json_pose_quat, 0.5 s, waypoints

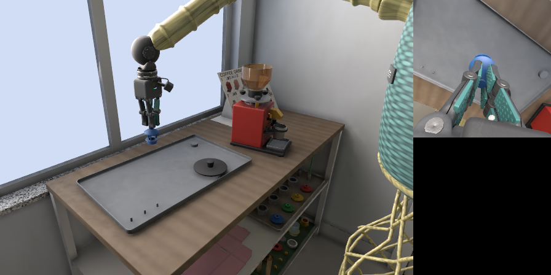R 840 -94 984, 2 -1 -100, -7 -100 1, 10. Base. Camera 301 628 1327, 38 -83 -42, -91 -42 1
{"arm": {"position": [0.840, -0.094, 0.984], "rotation": [0.005, 0.999, -0.037, 0.008], "gripper": 0.010}, "base": [0.000, 0.000, 0.000]}

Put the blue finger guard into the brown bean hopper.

{"arm": {"position": [0.756, -0.226, 1.103], "rotation": [0.006, 0.999, -0.037, 0.003], "gripper": 0.000}}
